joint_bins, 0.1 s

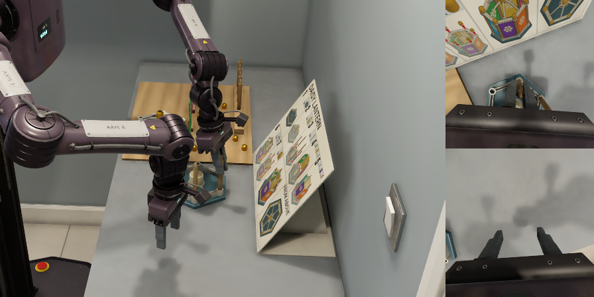R joints 65 45 -86 86 -75 -16 140, 482 -232 95, -1 0 -100, -19 -98 0, 64. L joints 75 18 -101 75 -59 -20 128, 555 43 99, 25 -7 -97, -27 -96 0, 11. Torso joints 849. Base. Camera 768 -1345 1123, -12 82 -57, 98 18 4

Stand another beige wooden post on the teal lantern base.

128 128 128 128 128 128 128 147 128 128 128 128 128 128 128 78 128 128 128 128
